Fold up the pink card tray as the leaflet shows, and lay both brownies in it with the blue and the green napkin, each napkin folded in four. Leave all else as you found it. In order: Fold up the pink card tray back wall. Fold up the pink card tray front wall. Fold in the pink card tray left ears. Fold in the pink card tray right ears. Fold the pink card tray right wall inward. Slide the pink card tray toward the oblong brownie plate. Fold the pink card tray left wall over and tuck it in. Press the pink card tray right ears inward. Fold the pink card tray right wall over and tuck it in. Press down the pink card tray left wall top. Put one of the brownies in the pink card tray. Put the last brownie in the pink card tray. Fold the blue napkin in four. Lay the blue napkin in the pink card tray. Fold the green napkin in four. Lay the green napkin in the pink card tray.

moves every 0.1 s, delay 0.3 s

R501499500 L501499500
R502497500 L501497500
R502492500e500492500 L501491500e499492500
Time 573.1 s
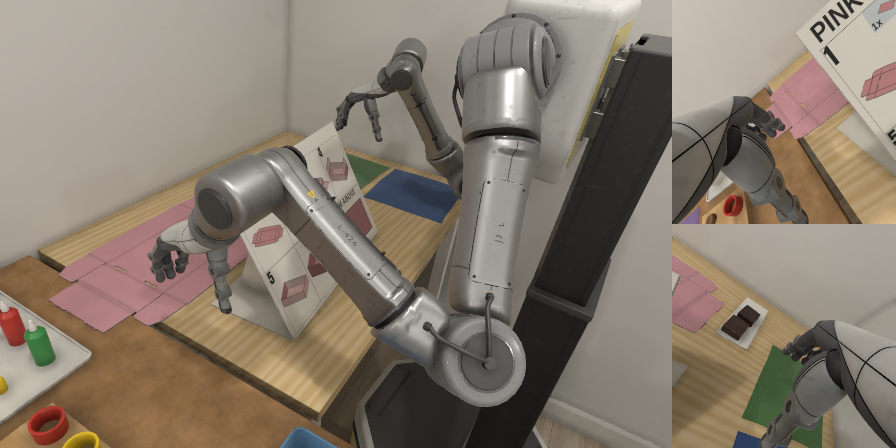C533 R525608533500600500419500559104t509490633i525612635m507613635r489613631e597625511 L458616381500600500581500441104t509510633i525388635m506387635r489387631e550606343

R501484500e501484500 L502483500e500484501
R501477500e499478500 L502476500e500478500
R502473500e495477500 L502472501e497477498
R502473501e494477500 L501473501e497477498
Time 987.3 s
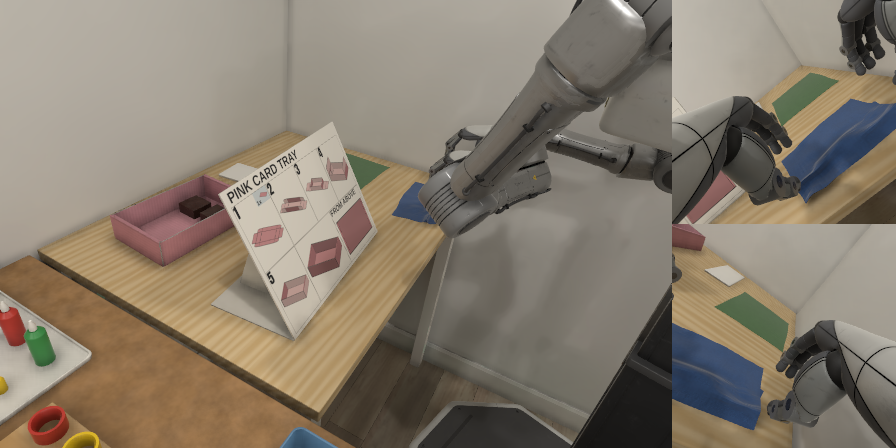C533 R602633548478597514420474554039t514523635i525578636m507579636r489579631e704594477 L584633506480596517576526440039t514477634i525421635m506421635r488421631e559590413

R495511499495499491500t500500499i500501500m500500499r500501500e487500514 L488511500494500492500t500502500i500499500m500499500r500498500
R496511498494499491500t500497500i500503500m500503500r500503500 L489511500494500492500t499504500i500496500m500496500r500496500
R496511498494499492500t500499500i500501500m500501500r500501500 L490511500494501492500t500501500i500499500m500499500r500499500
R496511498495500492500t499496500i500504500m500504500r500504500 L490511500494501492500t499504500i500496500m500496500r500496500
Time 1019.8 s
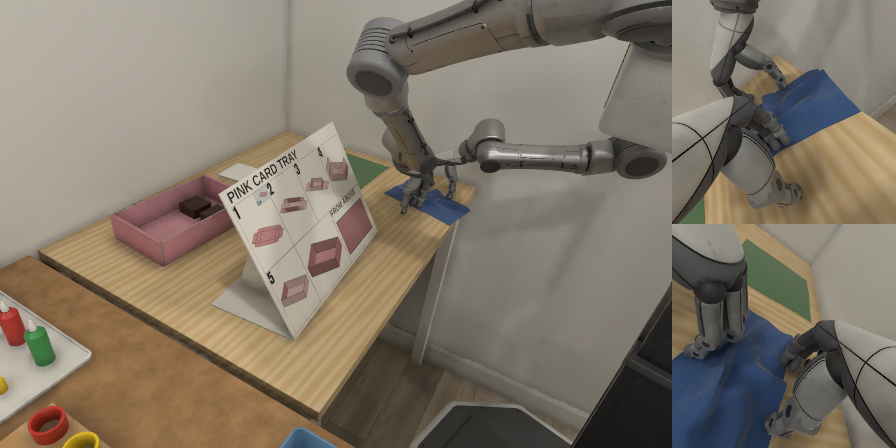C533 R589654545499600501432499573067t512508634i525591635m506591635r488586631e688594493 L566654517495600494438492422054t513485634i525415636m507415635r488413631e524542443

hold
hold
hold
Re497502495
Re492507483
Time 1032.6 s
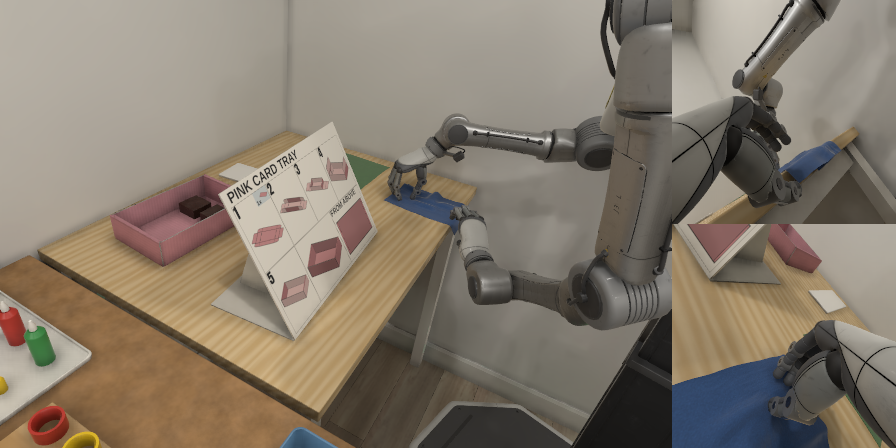C533 R564654533499600501400499497022t515528635i525566636m506565635r489566631e667593499 L596655492495550587503587450050t513483634i525416636m507416636r488415631e610599371

R502504498t501503499i500494500m500495500r500495500
R502504498i500494500m500495500r500495500
Ri500494499m500495500r500495500
R502503498i500495499m500495500r500495500
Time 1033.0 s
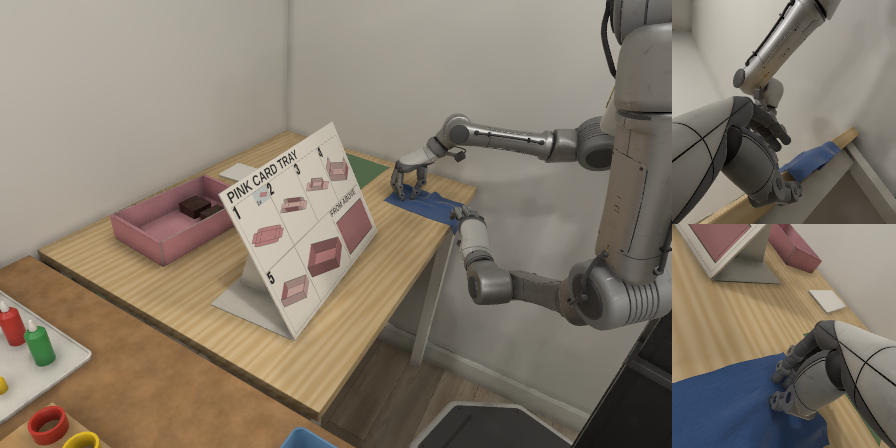C533 R564654533498600501400499497009t516533635i525559636m506559635r489560631e668593499 L596655492495550587503587451050t513483634i525416636m507416636r488415631e610599371

R503503498t500504499i499498499m500500499r500496500
Rt501509499i499497499m500499499
R503503498t501512498i499496499m500498499
R503502498t501510498m500498499
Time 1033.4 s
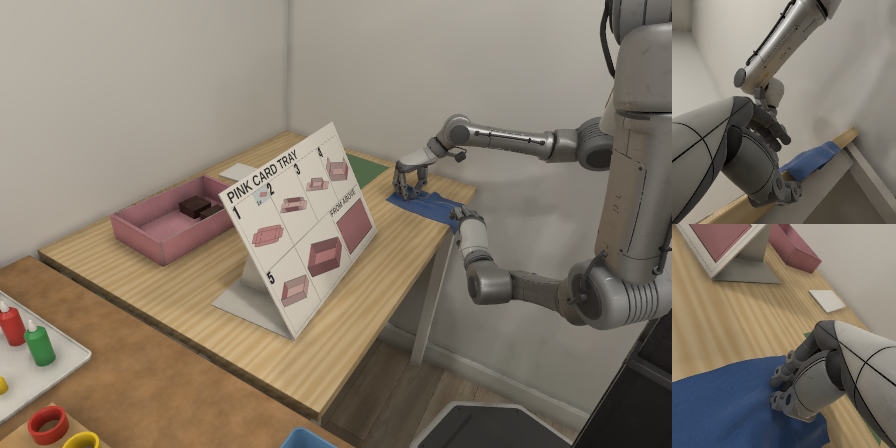C533 R565654533498600501400498497004t516533634i525552635m506553636r489554632e668593499 L596655492495550587503587450050t513483634i525416636m507416636r488415631e610599371

Rt500508498i499496499m500498500
R502502498t500507498
Rt500507498m500498500
Rt500507498m500498499
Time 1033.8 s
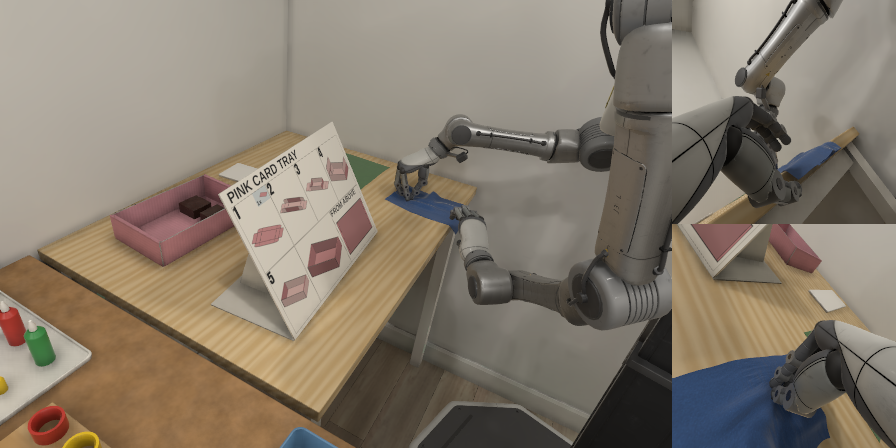C533 R566654533498600500400498497000t517541633i525551634m506552634r489552632e669593499 L596655492495550587503587450050t513483634i525416636m507416636r488415631e610599371

Rt500507498
Rt500507498
Rt500507498
Rt500507498
Rt500507498
Rt500507498
R501501498t500505498i499498499m500501500r500502500
R501498498t499496500i501509502m501511502r499512501
R501495498t497486501i503522502m501522502r500521501
R501492499t497482501i502527502m500524501r500523500
R500493499i500521499m499514499r500513499
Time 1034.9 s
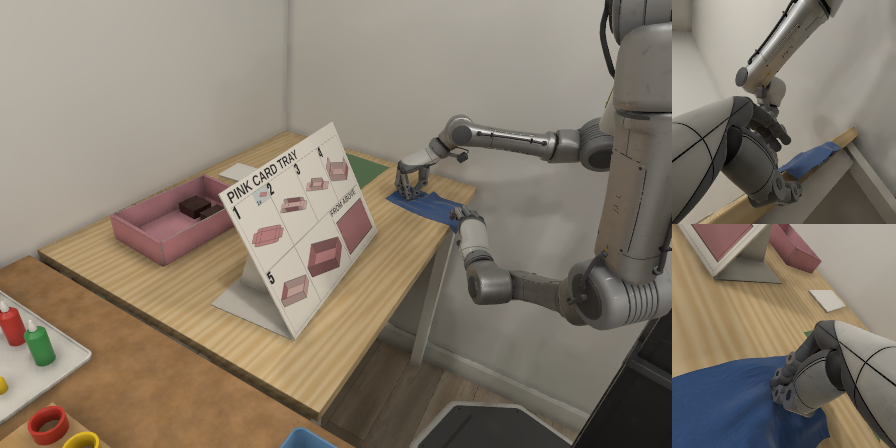C533 R566654533498600500400498497000t517541633i524550634m506551634r489552632e670593499 L596655492495550587503587450050t513483634i525416636m507416636r488415631e610599371

R498495499500502500500i499511499m499509499r500509499
R497497499500503500500
R497498498500504499500r500503500
R497498498500504499500
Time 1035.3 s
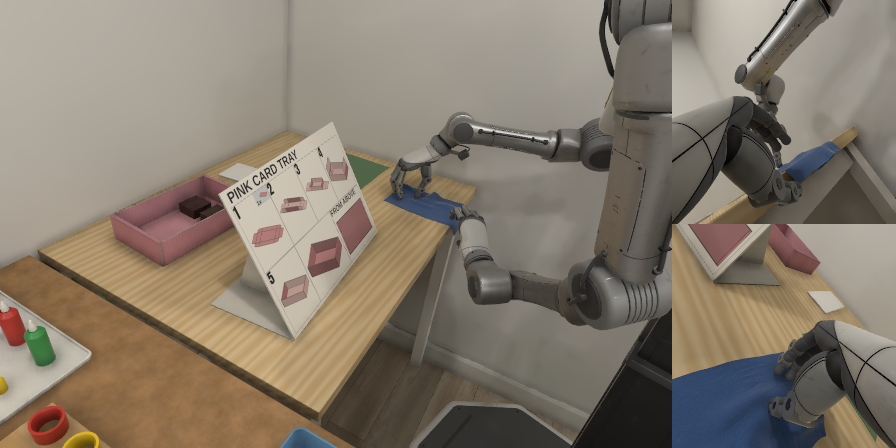C533 R566652533498600500400498497035t514524634i526575636m507575636r489576632e670593499 L596655492495550587503587450050t513483634i525416636m507416636r488415631e610599370

R497498499500504500500
R498498499500504500500
R498499498500503499500
R497498498500503499500
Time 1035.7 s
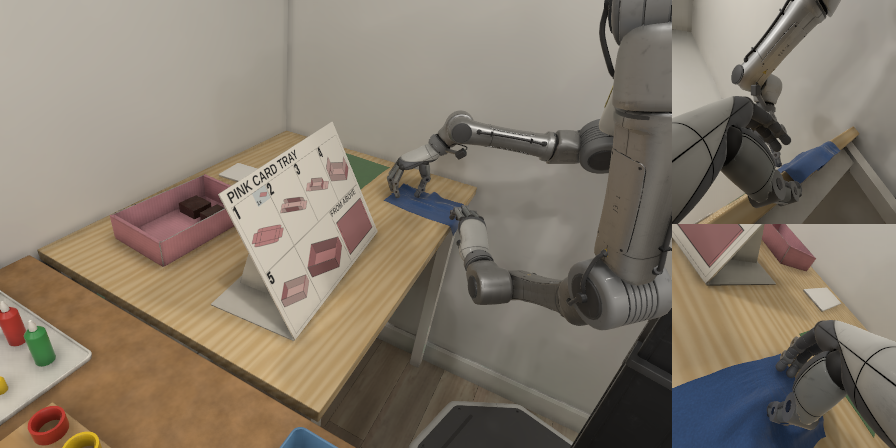C533 R565652533499600500400499502042t514521634i525579636m506580635r489580631e669594497 L596655492495550587503587450050t513483634i525416636m507416636r488415631e610599370

R496498498501504500500
R497498499501504500500
R497498499500504499500
R497498498500504499500
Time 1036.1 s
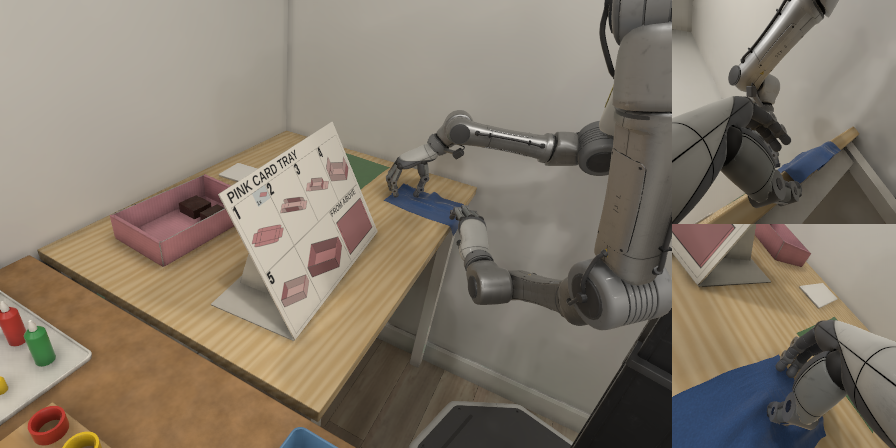C533 R564651533499600499400500507042t514521634i525579636m506580635r489580631e667594496 L596655492495550587503587450050t513483634i525416636m507416636r488415631e610599370

R497498498500504500500
hold
R499499499500501500500
hold
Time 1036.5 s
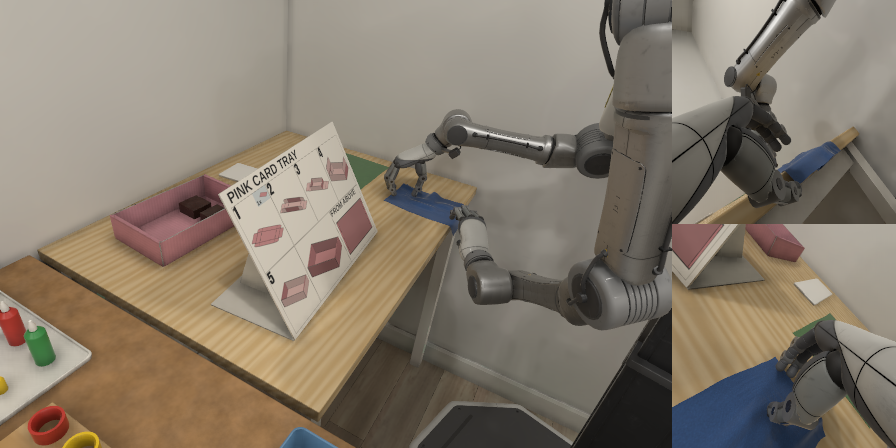C533 R563651533500600500401500513042t514521634i525579636m506580635r489580631e665595493 L596655492495550587503587450050t513483634i525416636m507416636r488415631e610599371

R500499499
hold
hold
hold
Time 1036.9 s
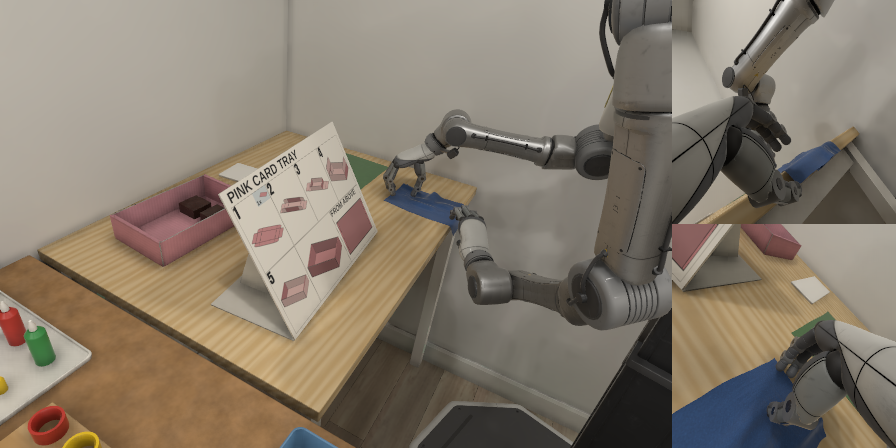C533 R562651532500600500401500516042t514521634i525579636m506580635r489580631e665596492 L596655492495550587503587450050t513483634i525416636m507416636r488415631e610599371

hold
R500499498
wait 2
R500499499
R500500499i500501500r500501500
R499505498t500499500m500501500
R499510496
R499509496
R500505498
R500502499
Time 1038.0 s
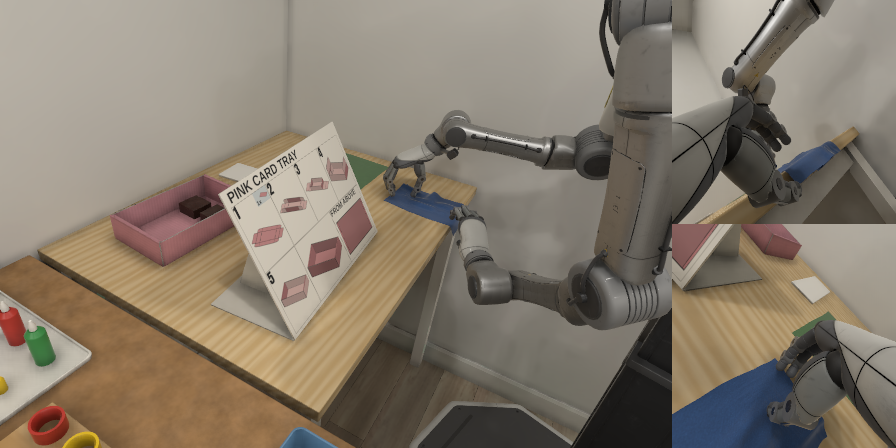C533 R562652532500600500401500516043t514521634i525580636m506580635r489581631e664596492 L596655492495550587503587450050t513483634i525416636m507416636r488415631e610599371

R500503499
hold
Rt500501500i500501500
Ri500502500
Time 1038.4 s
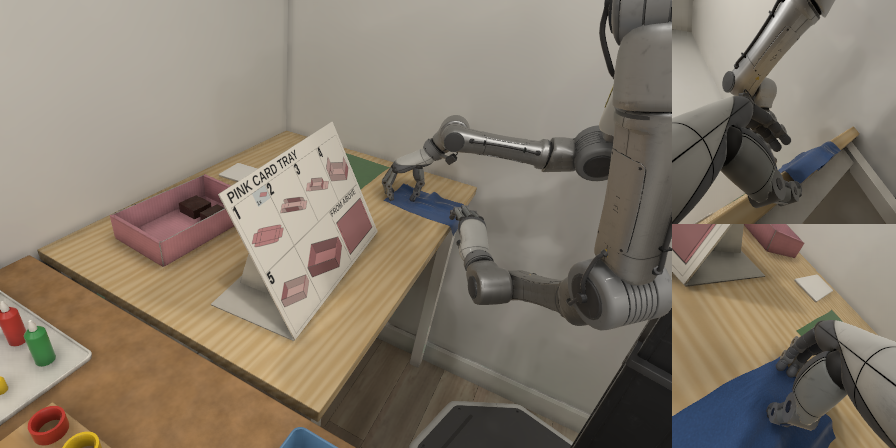C533 R561654531500600500401500516044t514520634i525580636m506581635r489581631e664596491 L596655492495550587503587450050t513483634i525416636m507416636r488415631e610599371

hold
Rt500502500i500499500m500499500r500498500
R501503499t501505500i500495500m500496500r500495500
R502503499r500495500
Rt501505500i500495500m500496500r500495500
R503503499t501505500i500495500m500496500r500495500
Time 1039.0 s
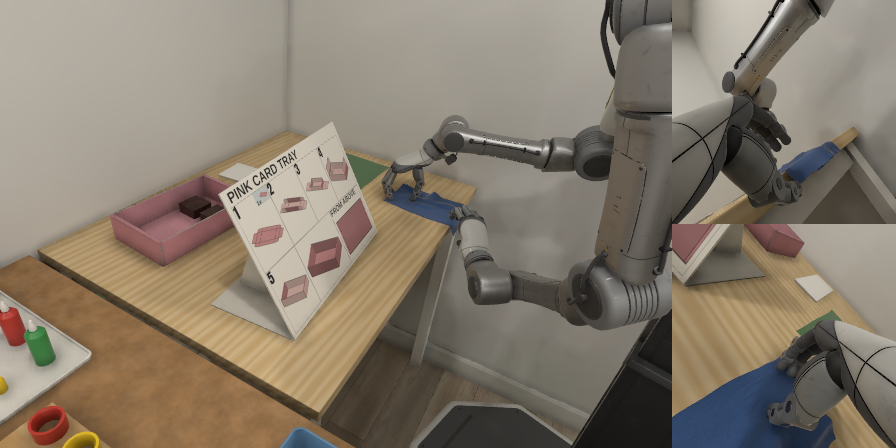C533 R561654531500600500401500516044t514520634i525580635m506581635r489581631e664596491 L596655492495550587503587451050t513483634i525416636m507416636r488415631e610599371

Rt501505500i500495500m500496500r500495500
R502503499t501505500i500495500m500496500r500495500
R502503499t501506500i500495500m500496500r500495500
Rt501506500i500495500m500496500r500495500
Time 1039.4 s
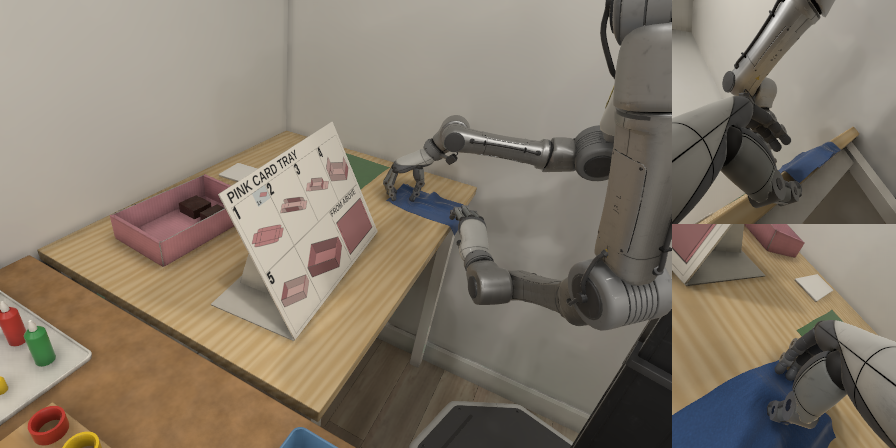C533 R562654531500600500401500516036t514523634i525574635m506575635r489574631e664596491 L596655492495550587503587451050t513483634i525416636m507416636r488415631e610599371

R502503498t501507500i500495500m500496500r500495500
R502503498t501507500i500495500m500496500r500495500
R502503498t501507500i500494500m500496500r500494500
R502503499t501508499i500494499m500496500r500494500
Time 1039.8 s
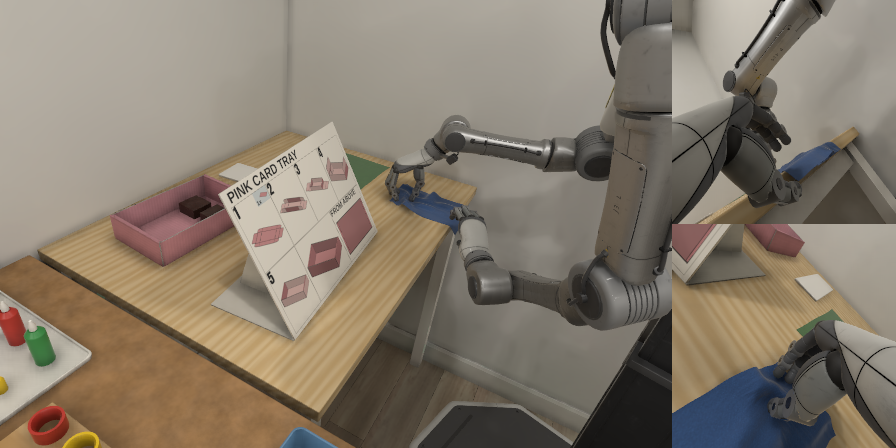C533 R562654531500600500401501516026t515526635i525567636m506569635r489567632e664596491 L596655492495550587503587451050t513483634i525416636m507416636r488415631e610599371

R502503499t501508499i500494499m500496500r500494500
R502503498t501508499i500495500m500495500r500494500
R502503498t501506500m500496500r500494500
R502503498t501505500i500496500m500495500r500495500
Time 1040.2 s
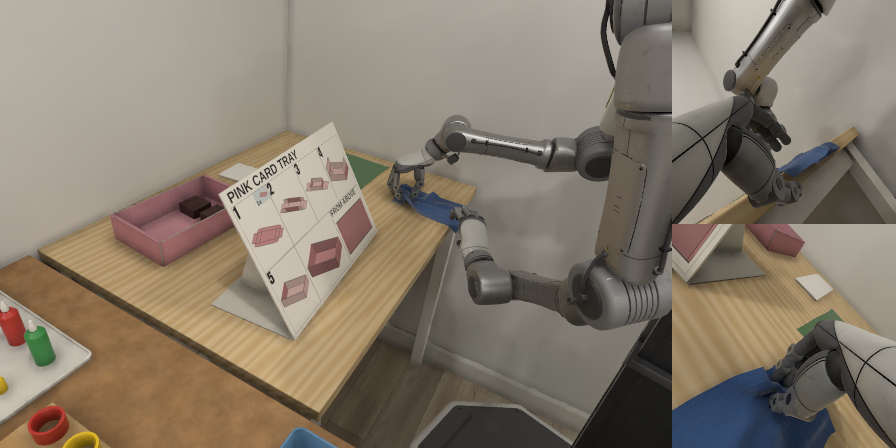C533 R563654531501600500401501516014t515532635i525560635m506564635r489559632e665596491 L596655492495550587503587451050t513483634i525416636m507416636r488415631e610599371

R502503498t501506500i500495499m500495500
R502503498t501506500i499495499m500495500
Rt501507500m500495500
R502503498t500502499m500495500
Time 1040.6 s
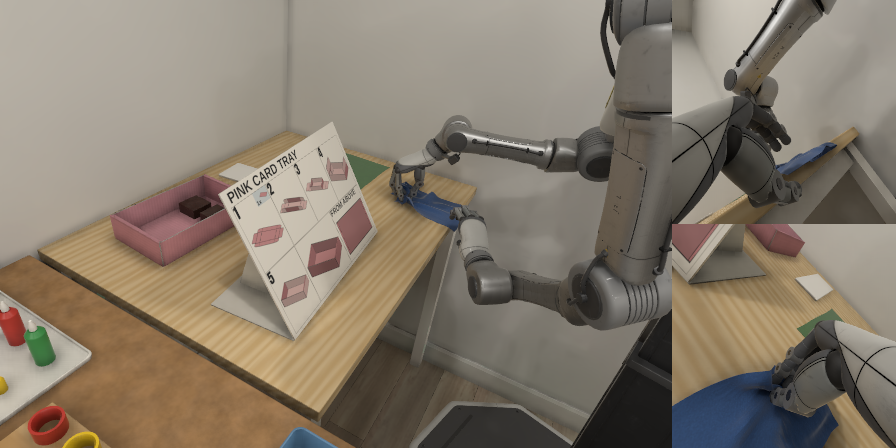C533 R563654531500600500401500516004t516537635i525556636m506559635r489553632e665596491 L596655492495550587503587451050t513483634i525416636m507416636r488415631e610599371

Rt501507498m500499499
R502504498t501512496i499495498m500498498
R503503498t502515495i498493497m500497498
R503503498t502515496
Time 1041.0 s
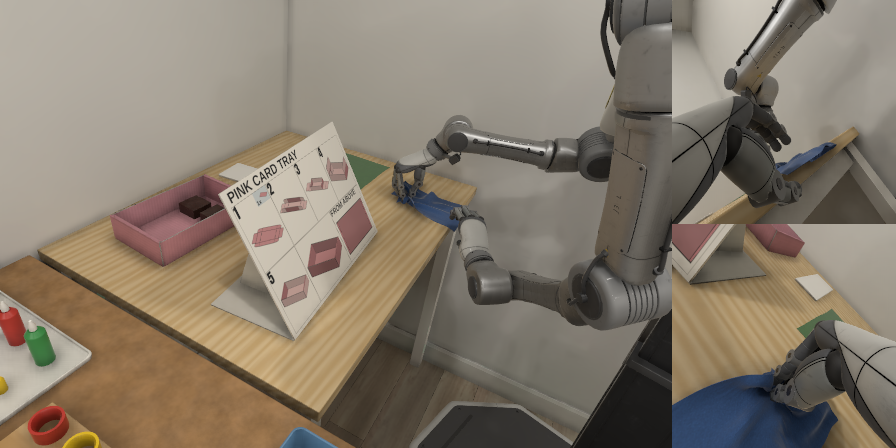C533 R563654531500600500401500516000t517539635i525553635m506554636r489552632e666596491 L596655492495550587503587450050t513483634i525416636m507416636r488415631e610599371

Rt502514496m500497499
Rt501513496
Rt501513496i498492497
Rt501513496
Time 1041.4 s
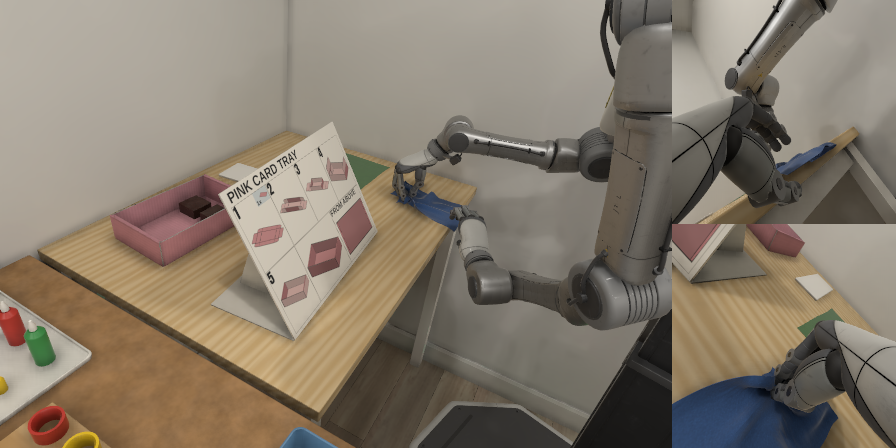C533 R564654531500600500401500516000t517542635i525554636m506554635r489552632e666596491 L596655492495550587503587450050t513483634i525416636m507416636r488415631e610599371

Rt501513496
Rt501513496 L499500501i500501500r500502500
Rt501513496 L498500505t500495499i500503499m500502499
Rt501513496 L497500510t500498500i500502500m500502500e492502509
Rt501513496 L496501512t500497500i500502500r500501500e489502510
Rt501513496 L496501512t500501500i500499500r501500500e490502510
Rt501513496 L496501512t500499500i500501500m500501500r500502500e491501511
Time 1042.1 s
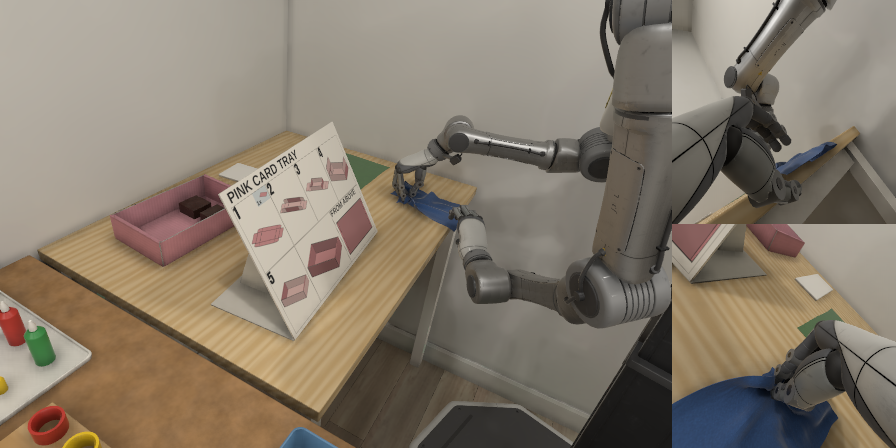C533 R564654531500600500401500516000t517542635i525555636m506554635r489552632e666596491 L595655493495550587503587451048t513481634i525417635m507417635r488417631e609600372

Rt501513496 L497501510t500493499i500505499m500503499e492501510
Rt501513496 Lt500499500i500501500m500501500
Rt501513496 L499499501
Rt501513496 L499499499
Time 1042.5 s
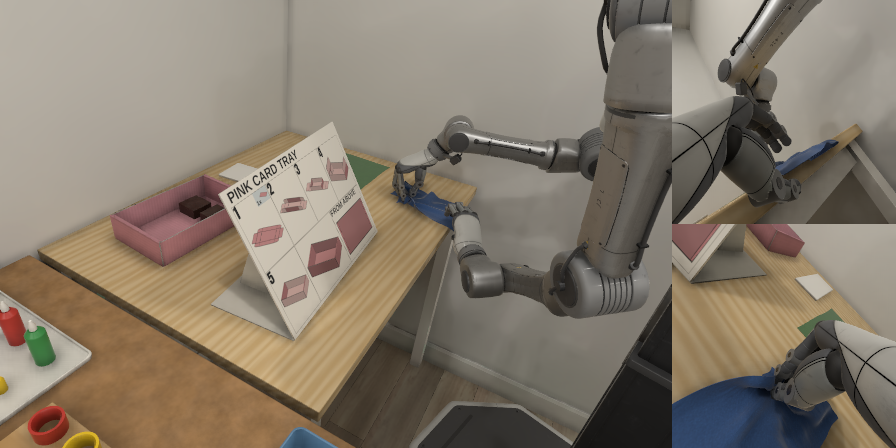C533 R564654531500600500401500516000t517542635i526555636m506555636r489552632e666596491 L594656499495549587503587451044t514479634i525419635m507419635r489418631e605600376

Rt501513496
Rt501513496
Rt501513496
Rt501513496 L499500499
Rt501513496
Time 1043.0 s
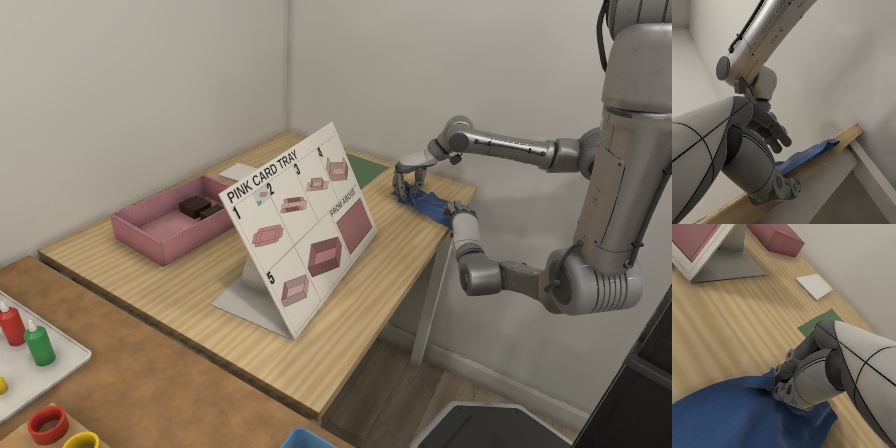C533 R564654531500600500401500516000t517542635i526555636m506555636r489552632e666596491 L593656500495550587503587451043t514478634i525419635m507420635r488419631e604600378

Rt501513496
Rt501513496
Rt501513496
Rt501513496 Lm500501500
Rt501513496 Lt500497500i500504500m500505500r500504500
Rt501513496 Lt501496500i500505500m500505500
Rt501513496 Li500505500m500505500r500504500
Rt501513496 Lt500497500i500505500m500505500r500504500
Rt501513496 Lt500497500i500505500m500505500r500504500
Rt501513496 Lt500497500i500505500m500505500r500504500
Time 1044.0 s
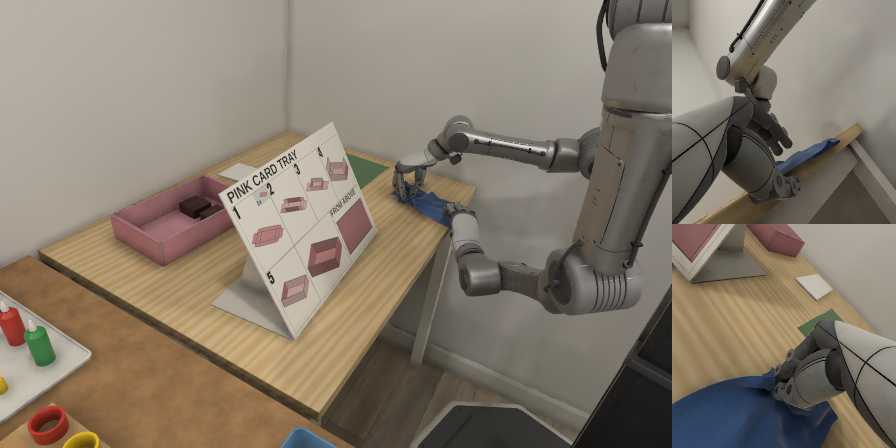C533 R564654531500600500401500516000t517542635i526555636m506555636r489552632e667596491 L593656500495550587503587451035t514476634i525424635m507424635r488423631e604601378

Rt501513496 Lt500497500i500505500m500505500r500504500
Rt501513496 Lt500497500i500505500m500505500r500504500
Rt501513496 Lt501496500i500505500m500506500r500504500
Rt501513496 Li500505500m500506500r500504500
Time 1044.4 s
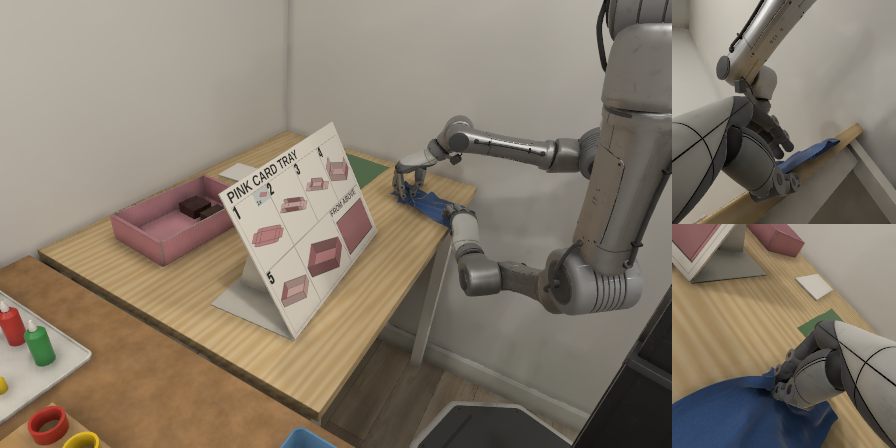C533 R564654531500600500401500516000t517542635i526555636m506555636r489552632e667596491 L593656500495550587503587451026t515472634i525430635m507431636r488428631e604601378

Rt501513496 Lt501496501i500505500m500506500r500504500
Rt501513496 Li500505500m500506500r500504500
Rt501513496 Lt501496500i500505500m500506500r500504500
Rt501513496 Lt501494500i500505500m500506500r500504500
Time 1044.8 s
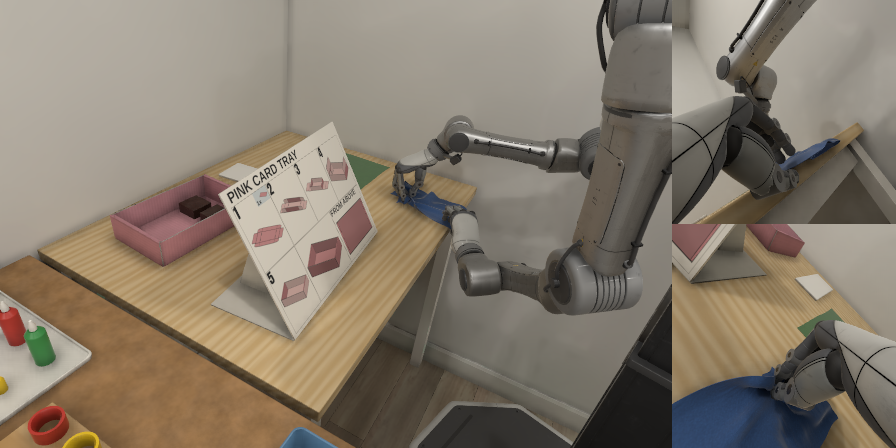C533 R564654531500600500401500516000t517542635i526555636m506555636r489552632e667596491 L593656500495550587503587451015t515468634i525436635m507438636r488433631e604601378

Rt501513496 Lt501494500i500506500m500506500r500504500
Rt501513496 Lt501495500i500506499m500505499r500504500
Rt501513496 Lt501494500i500506499r500504500
Rt501513496 Lt501493500m499503499r500504500
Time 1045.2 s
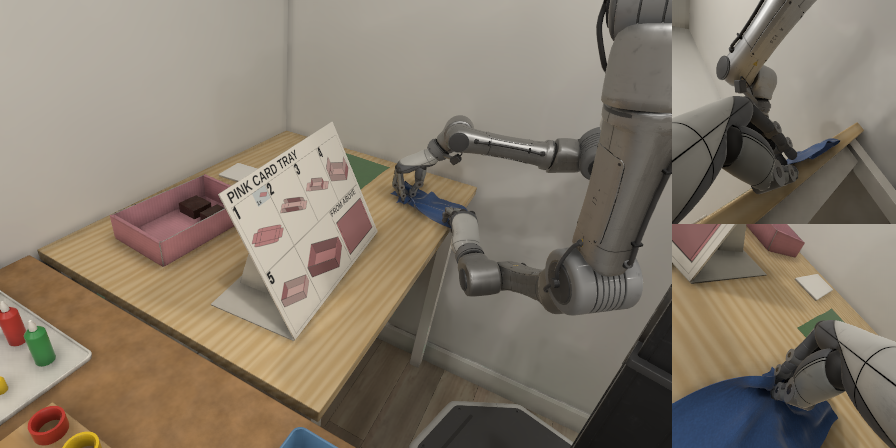C533 R564654531500600500401500516000t517542635i526555636m506555636r489552632e667596491 L593656500495550587503587451003t516463635i525442636m507445636r488438631e604601378

Rt501513496 Lt501492499r500505500
Rt501513496 Lt501490497i498504499m499506497r500506500
Rt501513496 Lt502482494i497509497m500509496
Rt501513496 Lt503474490i496513495m499511495
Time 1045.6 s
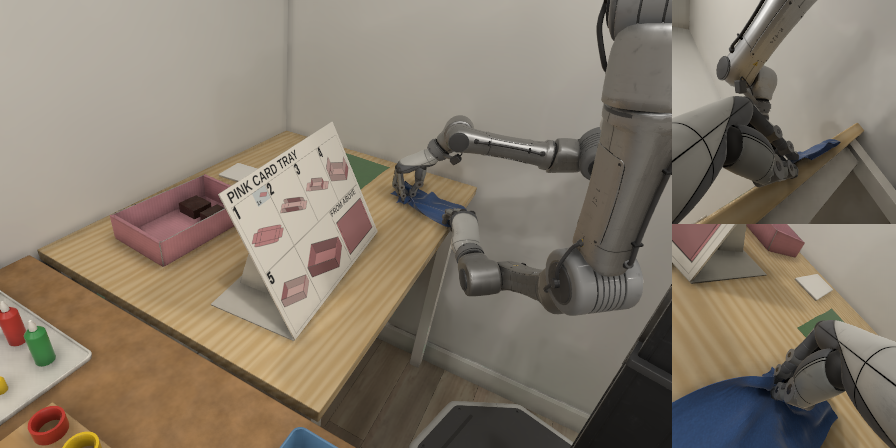C533 R564654531500600500401500516000t517542635i526555636m506555636r489552632e666596491 L593656500495550587503587451000t517461636i526446636m507445637r488443631e604600378

Rt501513496 Lt503473489i496513494m499511494
Rt501513496 Lt503473489
Rt501513496 Lt503473489
Rt501513496 Lt503474490
Rt501513496 Lt503474490
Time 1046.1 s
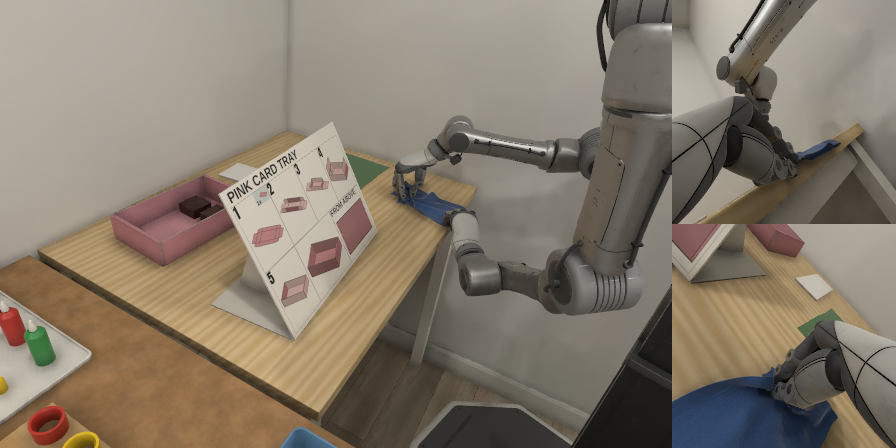C533 R564654531500600500401500516000t517542635i526555636m506555636r489552632e666596491 L593656500495549587503587451000t517460636i524447635m506445637r488448631e604600378

Rt501513496 Lt503474490
Rt501513496 Lt503474490
Rt501513496 Lt503474490
Rt501513496 Lt503474490
Rt501513496 Lt503474490
Rt501513496 Lt503474490
Rt501513496 Lt503474490
Rt501513496 Lt503474490
Rt501513496 Lt503474490
Rt501513496 Lt503474490
Rt501513496 Lt503474490
Rt501513496 Lt503474490
Rt501513496 Lt503474490
Rt501513496 Lt503474490
Rt501513496 Lt503474490
Rt501513495 Lt503474490
R501501498t502520492i497488495m500494497 L500498499t503474490
R501498498t503524490i496486494m500493496 L500495499t503474490
R501495499t503524490 L500493499t503474490e497501494
R500493499t503524490 L500492499t503474490e495501493
R501490499t503524490 L500490499t503474490e496500493
